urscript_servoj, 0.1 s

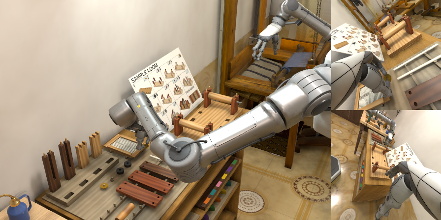R joints 48 51 -19 96 95 -93 -39, 648 -269 1003, -1 0 -100, 13 99 0, 104, tips 9 -10 133, 26 112 135, 6 113 135, -10 43 72. L joints 23 60 -15 88 92 -74 -53, 601 465 821, 0 0 -100, -45 89 0, 8, tips 17 -33 123, 18 -68 124, 7 -47 73, -11 -45 65. Torso joints 708. Base. Camera -424 1069 1678, 71 -49 -51, -58 -82 -2
servoj([0.8390, 0.8834, -0.3386, 1.6757, 1.6498, -1.6194, -0.6797]) # right
rq_move(0) # right
set_thumb([0.009, -0.010, 0.133]) # right
set_index([0.026, 0.112, 0.135]) # right
set_middle([0.006, 0.113, 0.135]) # right
set_ring([-0.010, 0.043, 0.072]) # right
servoj([0.3962, 1.0446, -0.2607, 1.5319, 1.6027, -1.2840, -0.9287]) # left
rq_move(235) # left
set_thumb([0.017, -0.033, 0.123]) # left
set_index([0.018, -0.068, 0.124]) # left
set_middle([0.007, -0.047, 0.073]) # left
set_ring([-0.011, -0.045, 0.065]) # left
set_torso([0.708])
set_base([0.000, 0.000, 0.0000])

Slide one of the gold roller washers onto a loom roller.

servoj([0.8386, 0.8839, -0.3382, 1.6767, 1.6499, -1.6192, -0.6794]) # right
set_middle([0.007, 0.113, 0.135]) # right
set_ring([-0.010, 0.043, 0.071]) # right
servoj([0.3751, 1.0810, -0.2482, 1.7045, 1.5702, -1.2681, -0.7942]) # left
rq_move(255) # left
set_thumb([0.017, -0.037, 0.121]) # left
set_index([0.018, -0.064, 0.123]) # left
set_ring([-0.011, -0.045, 0.064]) # left
set_base([0.000, 0.000, 0.0001])
